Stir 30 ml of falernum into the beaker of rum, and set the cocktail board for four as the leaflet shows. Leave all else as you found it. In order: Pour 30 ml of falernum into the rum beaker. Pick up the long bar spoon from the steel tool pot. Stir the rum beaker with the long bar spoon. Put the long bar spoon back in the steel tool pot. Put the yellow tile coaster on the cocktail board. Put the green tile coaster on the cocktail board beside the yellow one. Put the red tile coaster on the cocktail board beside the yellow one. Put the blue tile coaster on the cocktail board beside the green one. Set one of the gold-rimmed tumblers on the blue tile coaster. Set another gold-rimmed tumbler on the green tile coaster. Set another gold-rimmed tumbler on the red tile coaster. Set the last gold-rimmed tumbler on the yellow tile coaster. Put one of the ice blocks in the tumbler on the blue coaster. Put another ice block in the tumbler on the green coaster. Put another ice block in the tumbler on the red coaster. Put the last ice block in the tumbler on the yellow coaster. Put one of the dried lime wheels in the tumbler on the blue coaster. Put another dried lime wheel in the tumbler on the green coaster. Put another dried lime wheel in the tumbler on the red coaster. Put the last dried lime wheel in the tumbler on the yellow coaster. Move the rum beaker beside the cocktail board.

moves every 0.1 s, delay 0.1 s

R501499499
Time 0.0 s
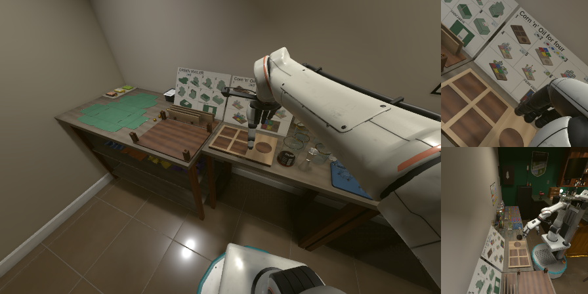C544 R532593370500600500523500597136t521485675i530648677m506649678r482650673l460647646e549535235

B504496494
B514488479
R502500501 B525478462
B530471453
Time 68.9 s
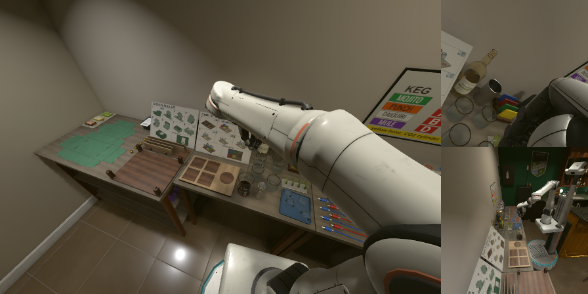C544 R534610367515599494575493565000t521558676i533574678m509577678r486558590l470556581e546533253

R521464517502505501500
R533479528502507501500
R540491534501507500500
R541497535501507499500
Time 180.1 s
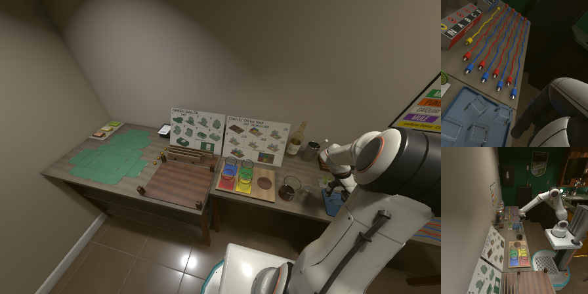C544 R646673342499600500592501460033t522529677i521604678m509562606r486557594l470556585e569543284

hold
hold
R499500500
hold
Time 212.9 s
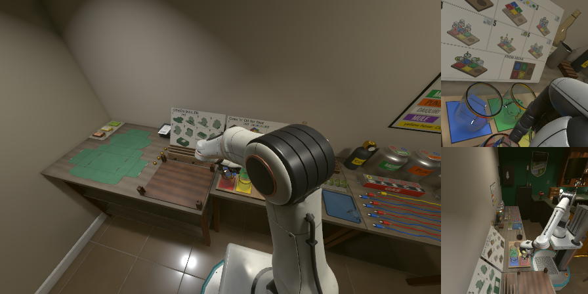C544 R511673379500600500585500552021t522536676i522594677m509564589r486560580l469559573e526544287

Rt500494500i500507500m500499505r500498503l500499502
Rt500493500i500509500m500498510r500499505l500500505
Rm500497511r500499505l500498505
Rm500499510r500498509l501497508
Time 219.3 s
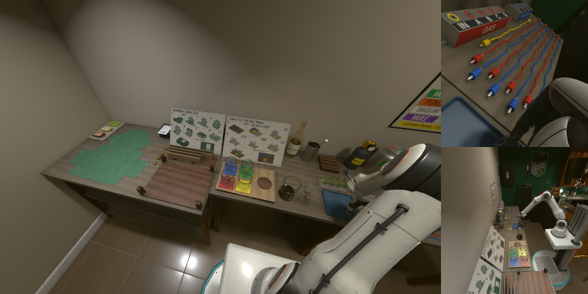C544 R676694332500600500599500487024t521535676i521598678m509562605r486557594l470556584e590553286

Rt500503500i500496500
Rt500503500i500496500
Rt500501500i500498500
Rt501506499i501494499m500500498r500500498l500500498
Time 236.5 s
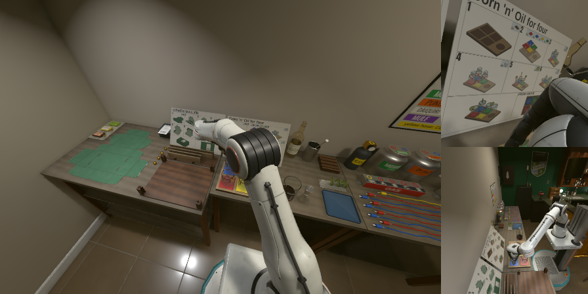C544 R511670412509600501588491546000t521556676i523577678m509564590r486560579l469559573e519561309

R500504499501500500500
R501504499
R501504499
R501504499
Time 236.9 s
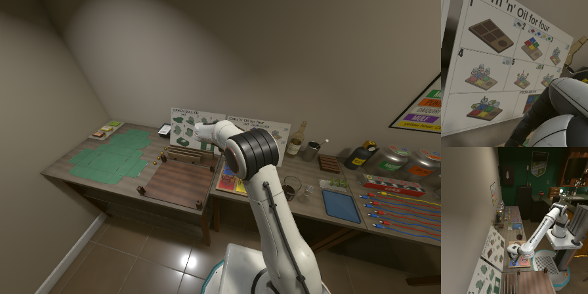C544 R511672412509600502588491546000t521556676i523577678m509564590r486560579l469559573e519562309

hold
Rt503512496m500500499r499501500
hold
hold
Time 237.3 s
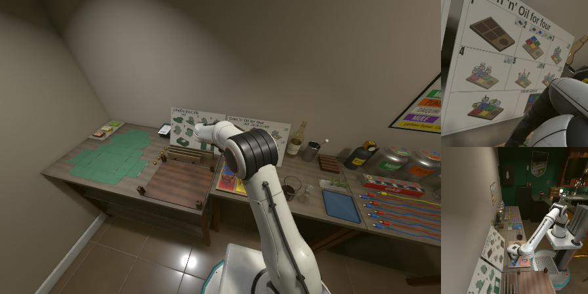C544 R511673412509600502588491546000t522556676i523577678m509564589r486561579l469559573e518563310

hold
hold
hold
hold
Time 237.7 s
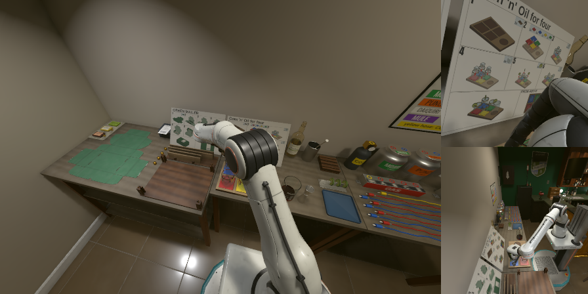C544 R511673412509600502588491546000t522556676i523577678m509564589r485561580l469559573e518562310

Rt502507498i501492498
Rt500501500i500499500
Rt500499500i500501500
Rt500498500i500501499
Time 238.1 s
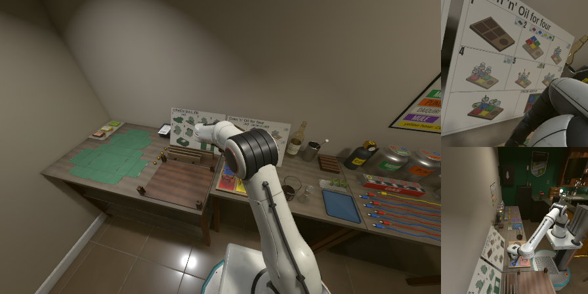C544 R511673412509600502588491546000t522556676i523578679m509564589r485561580l469559573e518562310

Rt500498499i500502499
Rt500497500i499502500
Rt500494500i499506500m500498504r500499502l501498503
Rt500493501m500499506r501495505l501497504
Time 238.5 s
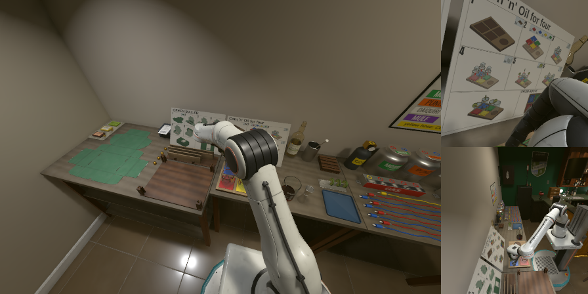C544 R511673412509600502588491546000t521553676i523580678m509564589r485561580l469559573e518562310

Rt500492501m500499511r500497509l501497508
Rt500494501m500499509r500499505l500499505
R501496499m500501506r500500504l501499504
R501487499t500501500m500500503r500500503l501500502
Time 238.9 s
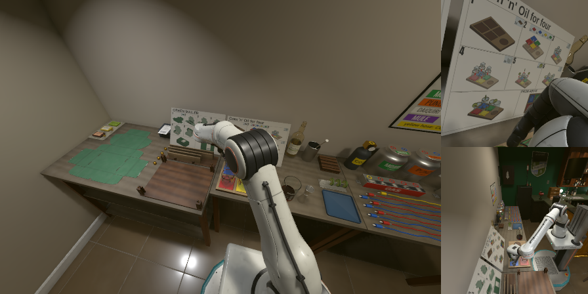C544 R511673412509600502588491546007t521545677i522585678m509562600r486557588l469556580e518562310

R503475498500501500500m500500503l501500502
R510464497501503501500t500503500m500500503r500500503l501500503
R524463494501505502500m499500503r500500503
R544477491501508503500r500500503l500500502
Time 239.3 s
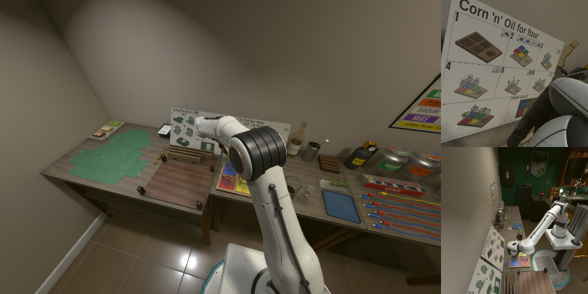C544 R514661412508600503590491544005t521547677i522585678m509562604r486557591l470556583e521559306

R558494488500510502500l500500501
R563503487499511501500m500500501
R563506486499511501500
R564507485499511500500
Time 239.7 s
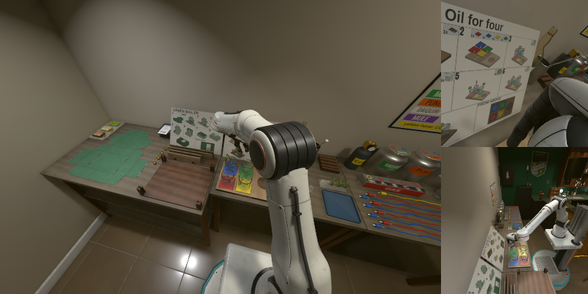C544 R538659407505600501595495530004t521548677i522585678m509562605r486557593l469555584e530552303

R563508485499511500500
R563508486500511500500
R564509485500510499500
R563509484500509499500
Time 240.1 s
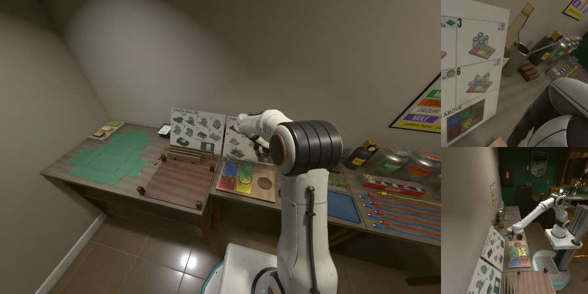C544 R566663402504600500599496514005t521548677i522585678m509562605r486557593l469555584e540550302

R563509484501509499500
R563509484502509499500
R563509484502509499500
R562509484502508499500
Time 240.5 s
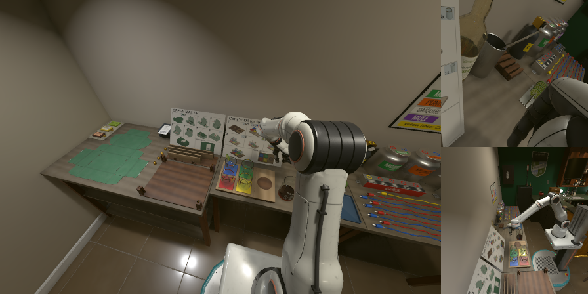C544 R593667396503600501600497501005t521548677i522585678m509562605r486557593l469555584e550550302

R562509483503508499500
R562509483503508498500
R561508483504507498500
R561508483504506498500
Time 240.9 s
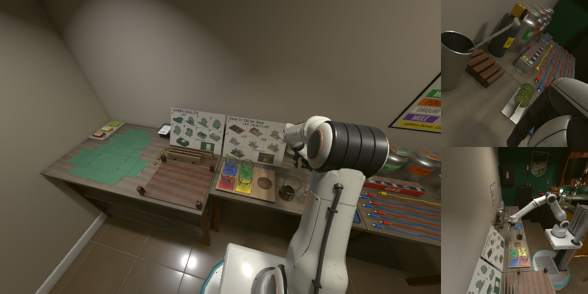C544 R620672389504600504599497489005t521548677i522585678m509562606r486557593l469555584e560551302

R561508482505506498500
R561508482505505498500
R559507483505505498500
R552507485505504497500
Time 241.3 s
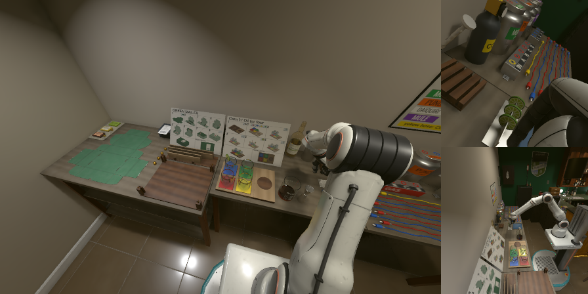C544 R646676382504599510598498481004t521548677i522585678m509562606r486557593l469555584e571554301

R543505487504503497500
R529503491503502498500
R517501495502501498500
R506500498
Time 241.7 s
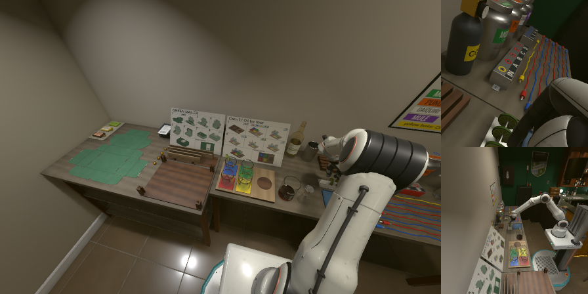C544 R663678378506599515597497476004t521548677i522585678m509562606r486557593l469555584e579557300

hold
R499499500
hold
hold
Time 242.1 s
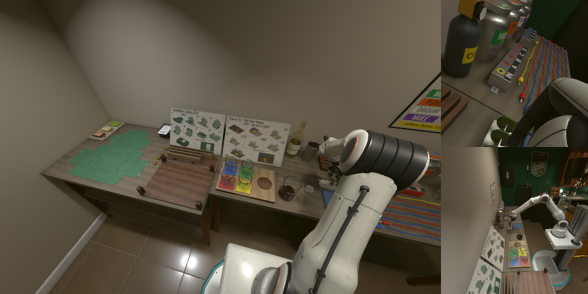C544 R664678378507598516597496476004t521548677i522585678m509562606r486557593l469555584e580557300

hold
R498499500
hold
hold
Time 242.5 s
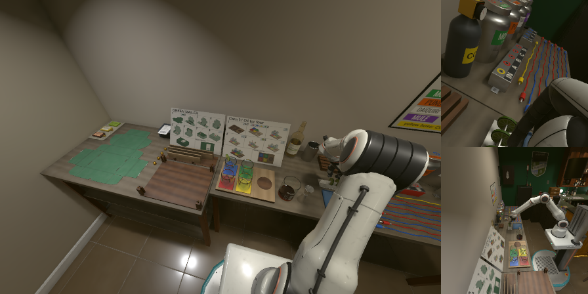C544 R664678378508598516597496476004t521548677i522585678m509562606r486557593l469555584e580557301

hold
R505504500501501500500
R511511501
R514520501500501500500
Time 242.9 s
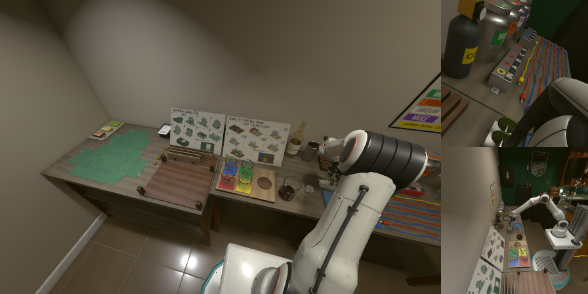C544 R665679379508598516597496476004t521548677i522585678m509562606r486557593l469555584e580558301

R514524500500501500500
R508522499501501500500
R502516499
R499507500
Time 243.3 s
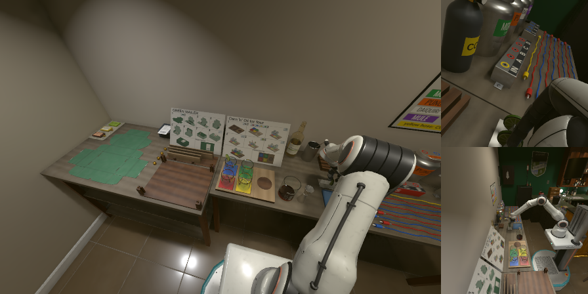C544 R670689379507598516597497475004t521548677i522585678m509562606r486557593l469555584e585564305

R499502499
hold
hold
hold
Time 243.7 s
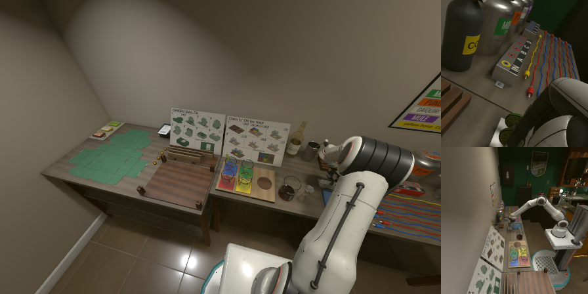C544 R670690379507598517597497475004t521548677i522585678m509562606r486557593l469555584e586565306

Rt501501500i500501501
Rt500505500i500496501
Ri500496500
Rt500506500i500493500
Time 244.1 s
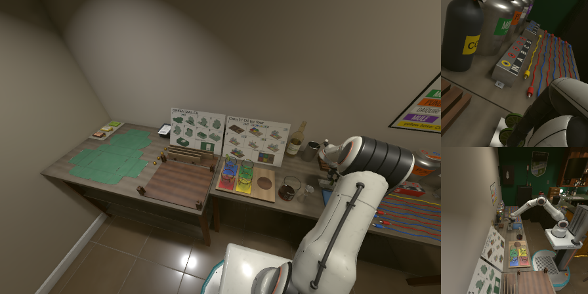C544 R670690380507598517597497475002t521549677i522584679m509562606r486557593l469555584e586565306

Rt500506500i501493500
Rt500506500i501494500
Rt500507499i501494499
R500496498t501505498i501495498
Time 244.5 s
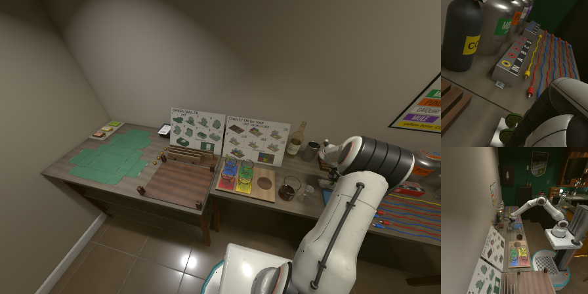C544 R670690380507598517597497475000t521553678i523577679m509562606r486557593l469555584e586565306

R500487498t501510496i502490496m500500497r500500497l501500498
R500474499t501514495i502485495m500499495r500500496l501501496
R499465499t501511497i502489497r500500496
R490462502500505500500t501509497i501491497m500500495r500500496l501501496
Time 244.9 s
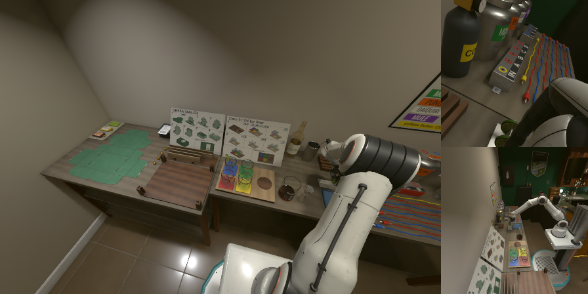C544 R670682379508598517597497474000t521555677i523576678m509562602r486557590l470556582e584562304

R478462505500511500500t501507498i501493498m500500495r500500496l501501497
R463468510499515500500t501509497i501491497r500501496l501501497
R449475513499516500500t502511497i502490497m500500496r500501496l500501497
R439483515499515501500t502512496i502488495m500500496r500501496l500501497
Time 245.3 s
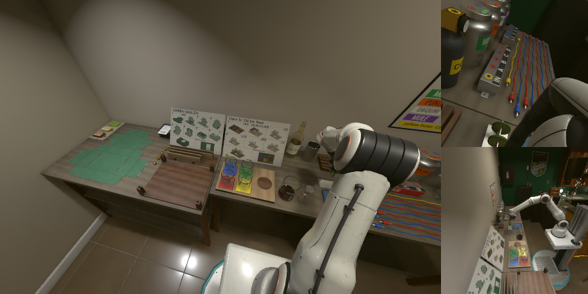C544 R659668382511598515591496458000t521555677i523576679m509561597r486558586l470557578e577557302

R437486516499514501500t502513496i502487495m500500496r500501496l500501497
R436488516498513502500t502515495i502486494m501500496r499501497l500501497
R437490515498511502500i502486495m500501497r499501497l500501497
R435490515499510501500m500501497r499502498
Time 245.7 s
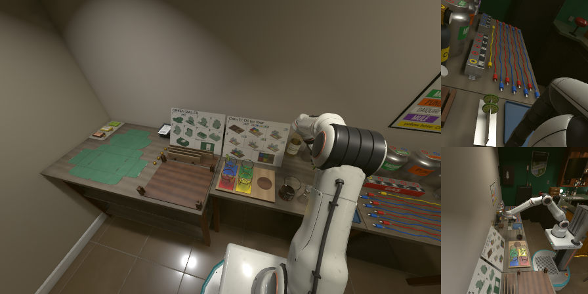C544 R632662388514598512580496441000t521555677i523575678m509562592r486559581l469559574e567556306

R435491514499509501500t502514495m500502498
R436491513499508502500
R437492513500508502500
R436491513500507501500
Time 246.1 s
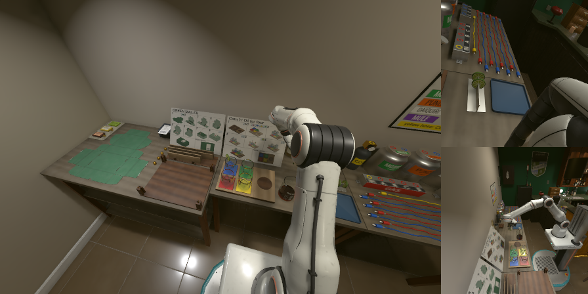C544 R608658393515598510573496431000t521555676i523576678m509564589r485560580l469559572e556558311

R436492512500507501500
R436493512501507502500
R436494512502506502500
R437496511502507502500
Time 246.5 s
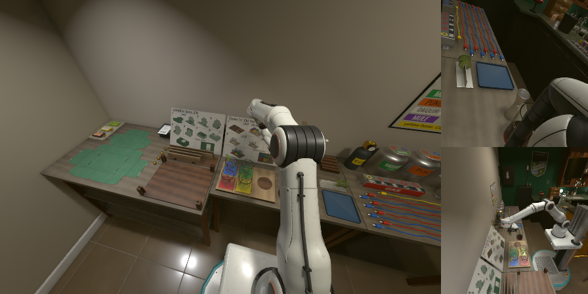C544 R577654399516598509564497423000t521555676i523576678m509564589r485560580l469559572e546562316

R436500511502508502500
R447512509501508502500
R466527505500507502500
R483531502500505502500
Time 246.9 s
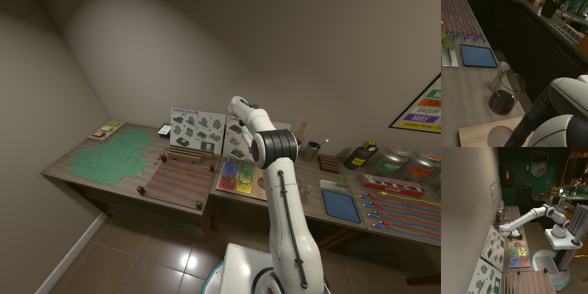C544 R553656403516598509554499416000t521555676i523576678m509564589r485560580l469559572e537571322

R494525500
R499513499
hold
R501500499
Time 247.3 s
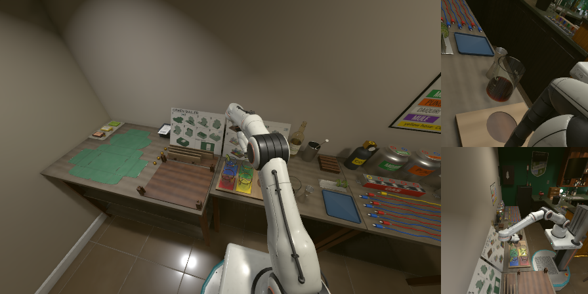C544 R549666404516598508552499414000t521555676i523576678m509564589r485560580l469559572e535577326

Rt502510497i502490496r500501499
Rt502506498i501493498
Rm500500501r500501500l500500501
Ri501493498r500500501
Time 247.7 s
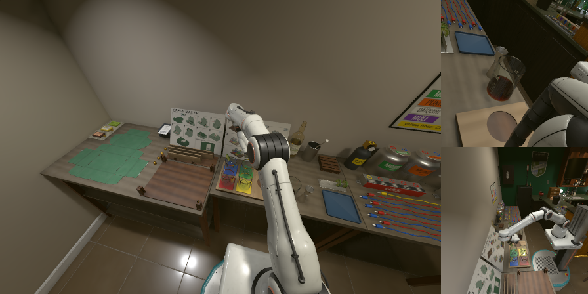C544 R550666404515598509552500414000t522555676i523576678m509564589r486561579l469559572e535577325

R502499498m500499502
hold
hold
hold
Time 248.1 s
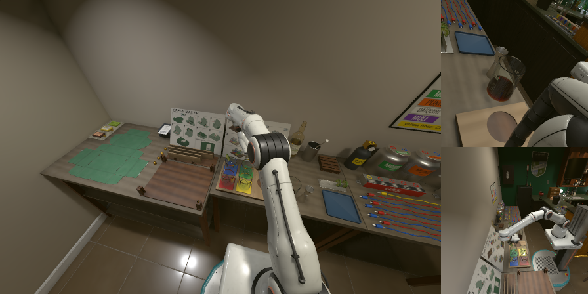C544 R550666403515599509552500414000t522554676i523576678m509563591r486561581l468559573e535576325

R501500499498501499500
R501501498496504497500
R500504498496505497500t501508498l501499501
R500505499498503498500t501510497i501491497m500501499l501500500
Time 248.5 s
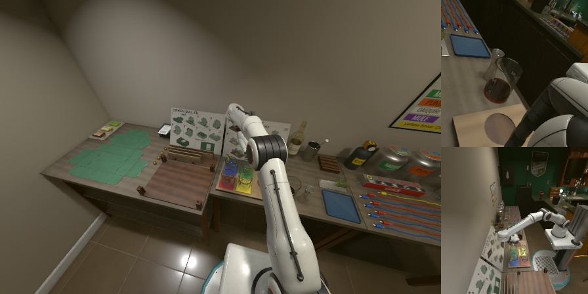C544 R550666403517598505549496413000t522554677i523576678m509563591r486561581l468559573e535580327

R501505499499501499500t502511497i502490497
R501505498t501507498i501494498
R501505498
R501505498500500499500
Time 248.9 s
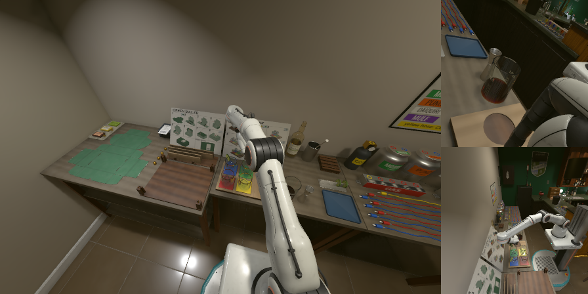C544 R550669403519598502547493412000t522555677i523576679m509564590r486560581l469559573e534584329

R501504499i501493498m500499501l501499501
R500504499
R501505499
R501505499
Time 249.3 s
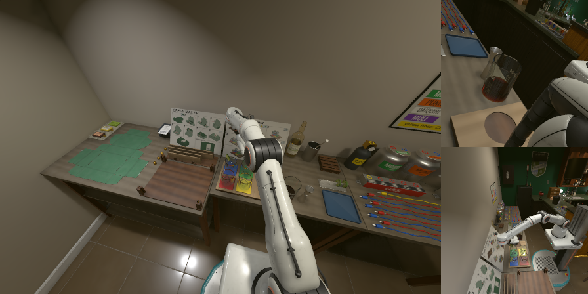C544 R550671403520598502547492412000t522555677i523576679m509563591r486560581l469558574e534585330

R501505499
R500503499
R501499499i501492497
R501499498t501508498i501491497m500501499l500501500
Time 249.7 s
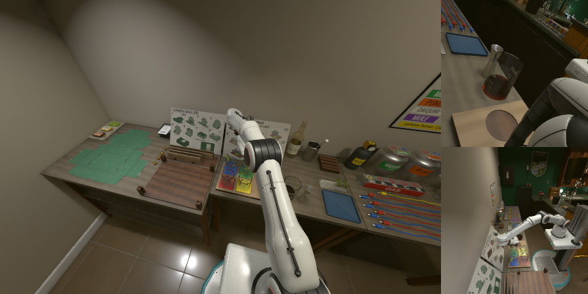C544 R550673403520598502547493412000t522555676i523576679m509563591r486560581l469558574e534586330

Rl500501499
Rm500501498r500501499
hold
hold
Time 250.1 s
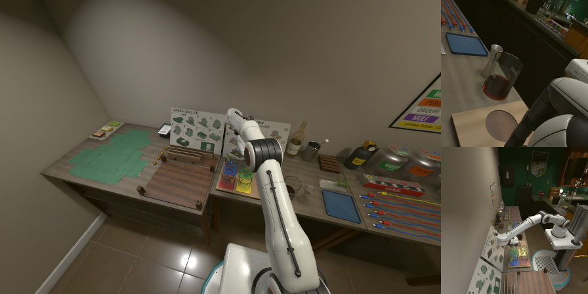C544 R550673403520598502547493412000t522555677i523576679m509564590r486561580l469559573e534585330

Rt501507498i501492497
Rt501503499i501497499
Rt500499500i500501500
Ri500501500
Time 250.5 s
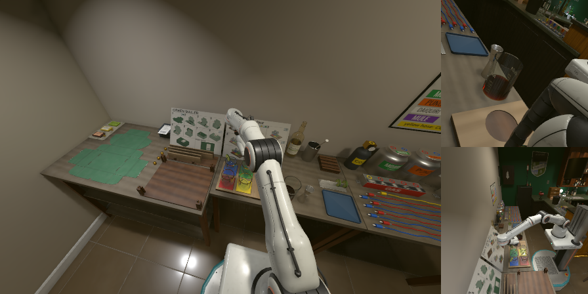C544 R550673403520598502547493412000t522554677i523576679m509564589r486561580l469559573e534585330

Rt500498500i500501500
Rt500497500i500502500
Rt500495500i499504500
Rt500491500i499509499m500497505r500497504l501497504
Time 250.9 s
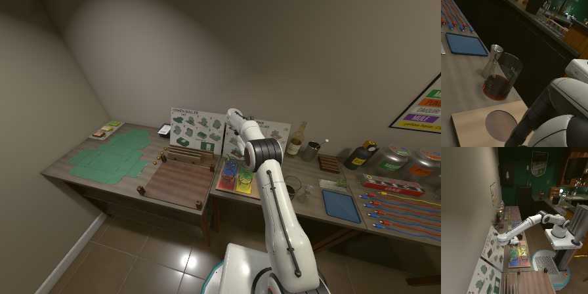C544 R550673403520598502547492412000t522553677i523578679m509564589r486561580l469559573e534585330

Rt500491500i499507499m500499505r500498504l500498504
Rt499492500i499504500m499498510r500497510l501497508
Rt500497500m499500506
R501492499t500503500m500500503r500500505l501500504
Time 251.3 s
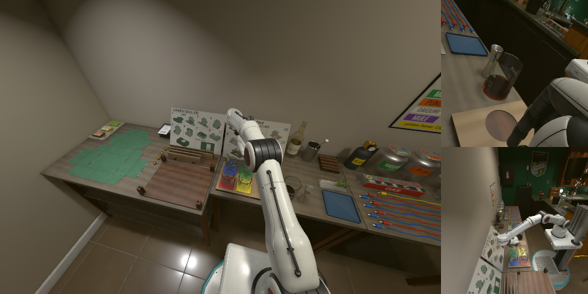C544 R550673403520598502547492412009t521543676i522586678m509562597r486558588l469556579e534585330

R501483499m500500503r500500503l501500502
R505471498500499501500t500504500m500500503r500500503l500500503
R513463496499496502500
R531470493498493502500m500500503l500500502
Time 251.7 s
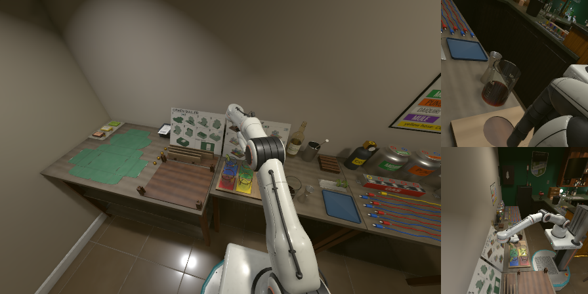C544 R552664403519598503548493413005t521547676i522585678m509562601r486558593l470556583e535582328

R550486489497490502500m500500503
R561501487496489502500m500500503
R563506486496489502500m500500502
R561509486497490501500
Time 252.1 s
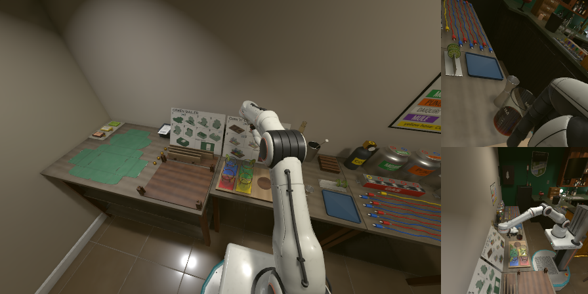C544 R573659399515599501562491422005t521548676i522585678m509562604r486558593l469556584e543571323

R561510485497490501500
R562510485498490501500
R562511485499490500500
R562511485500490500500
